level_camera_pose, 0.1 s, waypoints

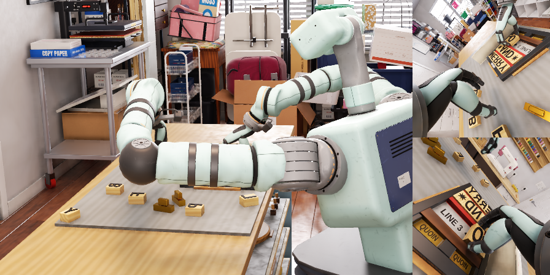R 62 572 1836, 0 100 1, -98 0 17, 35, tips 12 11 104, 17 59 105, 3 59 105. L -135 496 1692, 0 100 1, -8 1 -100, 53, tips 13 -7 105, 18 -72 106, 3 -72 106. Base. Camera 617, -1 26 97, 100 3 0
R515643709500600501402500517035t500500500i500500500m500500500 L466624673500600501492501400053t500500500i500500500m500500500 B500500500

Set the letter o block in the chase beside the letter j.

R515644710500600502402500517021t500512498i500493499m500495499 L466624673500600500493500400053
